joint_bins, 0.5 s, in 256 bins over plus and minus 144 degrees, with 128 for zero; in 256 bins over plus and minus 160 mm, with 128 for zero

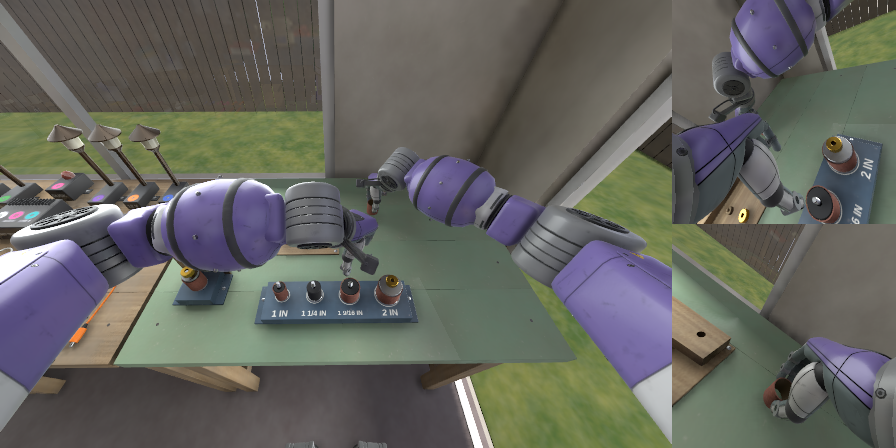R joints 86 26 -75 69 41 -57 48, 658 -115 58, 0 0 -100, 100 5 0, 28, tips 15 25 124, 24 68 125, 7 69 125, -10 43 56. L joints 88 28 -81 123 40 -79 58, 415 -46 137, 0 -1 -100, -82 57 0, 42, tips 16 -4 124, 16 -78 109, 6 -44 74, -10 -40 66. Torso joints 463. Base. Head 0 48. Camera 151 0 528, 67 0 -74, 0 -100 0

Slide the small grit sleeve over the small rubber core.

128 133 127 144 127 122 130 36 128 128 128 128 128 128 128 128 128 128 128 128 125 138 130 127 124 127 136 77 128 121 120 128 130 127 128 127 127 128 128 128 128 128 128 128 128 128
